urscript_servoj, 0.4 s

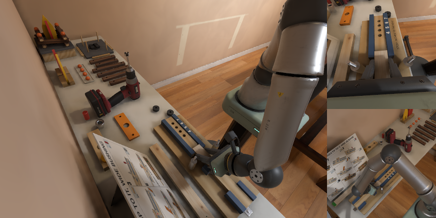R joints -12 41 20 118 -56 69 -15, 426 57 48, -1 -72 -69, -100 2 0, 36. Torso joints 540. Base. Camera 766 186 588, -46 -52 -71, -80 60 8
servoj([-0.2126, 0.7229, 0.3563, 2.0523, -0.9738, 1.2084, -0.2592])
rq_move(171)
set_torso([0.540])
set_base([0.000, 0.000, 0.0000])

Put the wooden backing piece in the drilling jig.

servoj([-0.2375, 0.7627, 0.3401, 2.0368, -0.9880, 1.2264, -0.2320])
rq_move(254)
set_base([0.000, 0.000, -0.0001])
